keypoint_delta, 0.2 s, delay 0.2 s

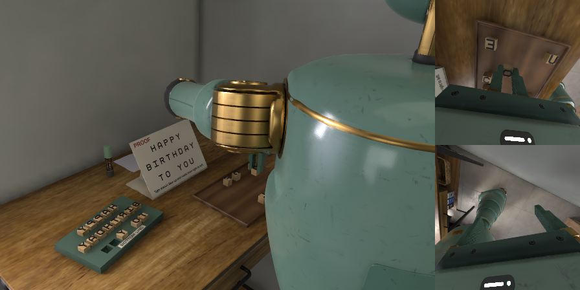R 619 326 744, 0 100 0, 100 0 -8, 110. L 138 596 1014, 0 100 1, 76 0 -65, 19. Base. Camera 643, 1 46 89, 100 -3 0

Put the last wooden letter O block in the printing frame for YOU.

R500500500 L454464460487500512515500487 B500500500
